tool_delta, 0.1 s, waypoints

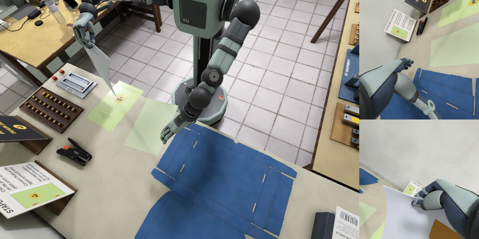R -376 454 595, 15 81 -57, -43 -47 -77, 0, tips 11 34 105, 16 45 106, 4 45 106, -10 45 101. L -44 649 307, 8 100 4, 89 -9 44, 81, tips 12 32 89, 18 -110 90, 4 -111 91, -11 -111 88. Base. Camera 1606, -6 87 48, 100 6 0

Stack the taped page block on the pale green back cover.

R500500500500501500500t503523490i501486494m500492496r500500500 L500500499501499500500t500500500m500500500r500500500 B499500500
